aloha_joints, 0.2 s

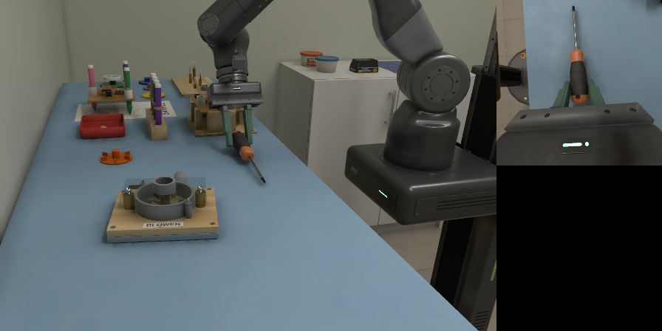R joints 18 38 96 30 59 52, 447 -87 851, -1 45 -89, 100 3 0, 33. Torso joints 409. Base. Camera 682 799 1172, -26 -89 -38, -96 27 3
[0.318, 0.662, 1.675, 0.519, 1.035, 0.904, 0.30, 0.409, 0.000, 0.000, 0.000]

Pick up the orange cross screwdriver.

[0.244, 0.548, 1.706, 0.364, 1.006, 1.085, 0.23, 0.409, 0.000, 0.000, 0.000]
